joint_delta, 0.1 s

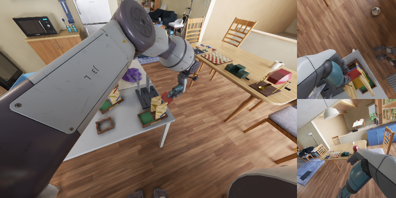R joints -14 55 85 138 71 -99 90, 338 -593 607, 72 31 -61, 36 -93 -5, 119, tips 21 -14 152, 30 130 154, 6 130 155. L joints 113 -20 -136 59 -53 74 172, 616 -198 198, -22 78 -59, -22 54 81, 0, tips 22 -47 152, 30 -67 154, 6 -67 154. Torso joints 554. Base. Head -4 48. Camera 126 -6 732, 66 -5 -75, -8 -100 0

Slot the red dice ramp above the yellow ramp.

R500501500501500499501500 L514503473532522468501500t502484495i500511495m500504498 B500500500
